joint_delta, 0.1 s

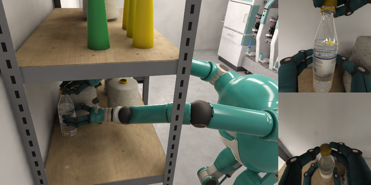R joints 137 32 -95 39 -109 39 -42, 862 -33 213, 93 13 -35, 14 -99 1, 21, tips 0 -18 143, 12 20 146, -12 20 146. L joints 132 23 -124 49 9 -35 -137, 863 -33 99, 98 -21 0, -21 -98 2, 52, tips 0 34 145, 12 -34 146, -12 -35 146. Torso joints 375. Camera 745 740 615, -19 -85 -48, -98 20 3

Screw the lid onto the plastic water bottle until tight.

R507466484464480537550485t500529484i500473488m500475489 L499499500498503501499485t500482496i500513498m500514497
